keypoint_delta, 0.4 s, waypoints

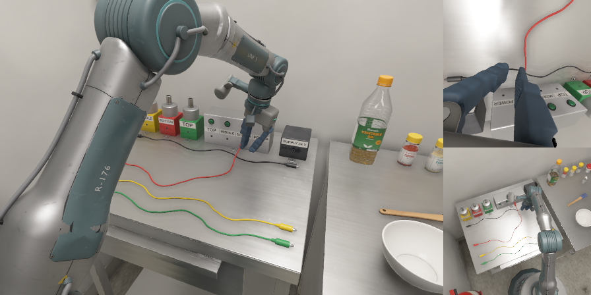R 75 404 712, -16 97 16, -80 -23 56, 17. Base. Camera 481, 0 50 86, 100 0 0

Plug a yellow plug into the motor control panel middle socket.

R511503402505499514528495535 B500500500
